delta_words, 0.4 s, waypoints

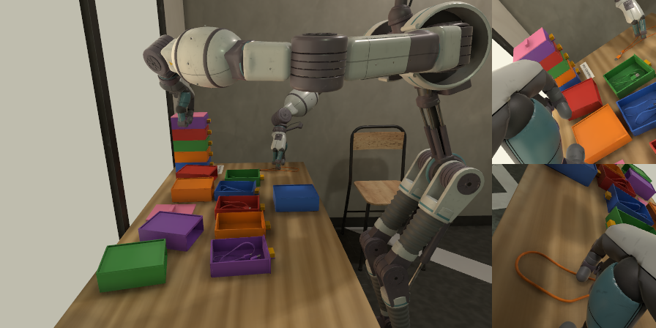R 154 503 1507, 1 100 -2, -33 -2 -94, 41, tips 22 13 139, 23 94 141, 9 54 93. L -202 202 1063, 0 100 0, -4 0 -100, 24, tips 24 -27 133, 25 -89 136, 9 -54 93. Base. Camera 509, -1 31 95, 100 3 0

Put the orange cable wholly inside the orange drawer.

R left 1 away 1 close 5t499510501i499509504m500500500 L left 1 down 2 tipaway 0 open 1t500501500i500500500m500500500 B500500500
